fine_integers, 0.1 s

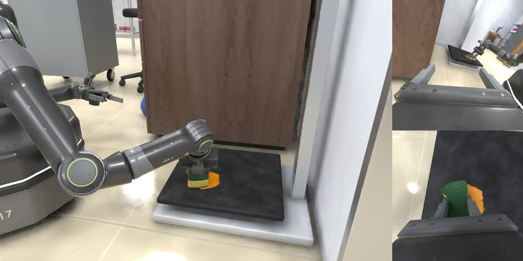R 534 -368 105, 28 44 -85, 84 -55 -1, 42. L 438 198 208, 49 -87 -7, -82 -48 31, 110. Camera 115 -1035 600, 48 78 -41, 85 -53 0
53435,-36772,10472,-24578,-13235,-6809,4196,43813,19818,20755,16986,-6661,13116,11000

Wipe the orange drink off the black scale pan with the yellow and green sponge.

56450,-38752,10384,-24669,-13295,-6836,3986,43817,19823,20759,16978,-6662,13127,11000
